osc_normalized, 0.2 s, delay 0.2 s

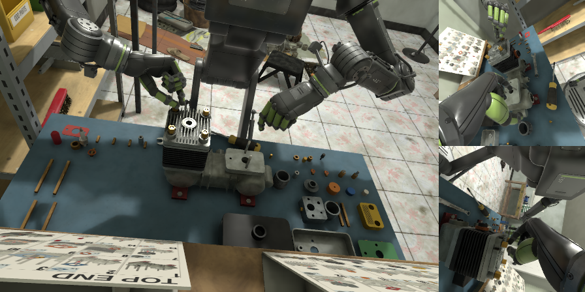R 394 -177 230, 49 68 -54, -79 61 5, 0, tips 12 39 122, 17 58 124, 7 43 71, -10 41 64, -21 39 57. L 371 73 182, -1 0 -100, -31 95 0, 39, tips 15 -10 124, 15 -84 125, 7 -43 74, -10 -40 66, -21 -39 60. Base. Camera 892 -153 662, -66 13 -74, -1 98 18

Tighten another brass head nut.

[0.000, -0.016, 0.008, 0.000, 0.000, 0.000, 0.79, 0.000, 0.000, 0.000, 0.000, 0.000, 0.000, 0.000, 0.000, 0.000, 0.000, 0.000, 0.000, 0.000, 0.000, 0.000, 0.000, 0.000, 0.000, 0.000, 0.000, 0.000, 0.18, 0.000, 0.000, 0.000, 0.000, 0.000, 0.000, 0.000, 0.000, 0.000, 0.000, 0.000, 0.000, 0.000, 0.000, 0.000, 0.000, 0.000, 0.000]
